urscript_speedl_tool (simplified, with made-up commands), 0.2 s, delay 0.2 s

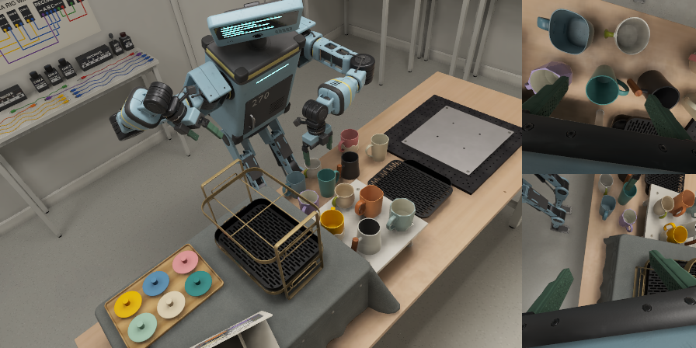R -304 761 987, 44 88 16, 81 -33 -48, 110. L 57 1044 1142, 0 100 0, 77 0 64, 110. Base. Camera 1237, -11 69 71, 99 16 0

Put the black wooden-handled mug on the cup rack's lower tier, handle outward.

right: speedl(in_tool([0.055, 0.064, 0.101, 0.04, 0.19, 0.44]), a=5)
right: rq_move(0)
left: speedl(in_tool([0.000, 0.000, 0.000, 0.00, 0.00, 0.00]), a=5)
left: rq_move(0)
set_base([0.000, 0.000, 0.00])
